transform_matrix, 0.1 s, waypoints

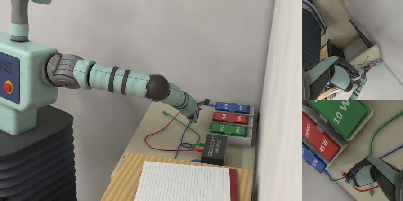R 591 -443 69, 94 33 -4, -4 -3 -100, 1, tips 12 32 105, 18 45 106, 5 46 106. L 390 70 195, 48 -82 31, 9 39 92, 22, tips 13 -22 104, 17 -56 106, 4 -57 105. Base. Camera -952 -1347 955, 72 54 -43, 61 -80 2
right matrix: 0.335 -0.037 0.942 0.591 -0.942 -0.027 0.334 -0.443 0.013 -0.999 -0.044 0.069; gripper: 0.001; thumb: 0.012 0.032 0.105; index: 0.018 0.045 0.106; middle: 0.005 0.046 0.106
left matrix: 0.875 0.087 0.476 0.390 0.409 0.390 -0.825 0.070 -0.257 0.917 0.306 0.195; gripper: 0.022; thumb: 0.013 -0.022 0.104; index: 0.017 -0.056 0.106; middle: 0.004 -0.057 0.105
base: 0.000 0.000 0.000

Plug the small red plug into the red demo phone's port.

right matrix: 0.303 -0.027 0.953 0.603 -0.953 0.012 0.304 -0.462 -0.020 -1.000 -0.022 0.054; gripper: 0.000; thumb: 0.016 0.058 0.093; index: 0.016 0.028 0.098; middle: 0.004 0.038 0.101
left matrix: 0.878 0.089 0.471 0.390 0.404 0.392 -0.826 0.070 -0.258 0.916 0.308 0.194; thumb: 0.012 -0.022 0.104; index: 0.017 -0.056 0.105; middle: 0.004 -0.056 0.106
base: 0.000 0.000 0.001
